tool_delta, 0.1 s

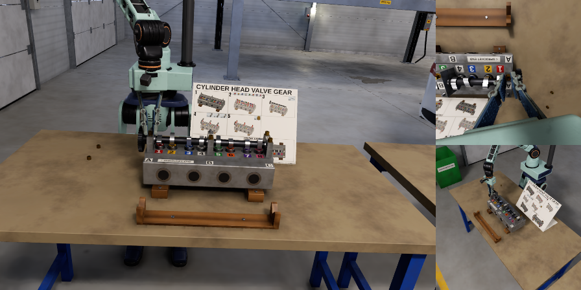R -181 384 996, 0 100 0, -95 0 -30, 14. Base. Camera 1387, 3 39 92, 100 -7 0

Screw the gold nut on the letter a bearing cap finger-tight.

R500500500500500495492
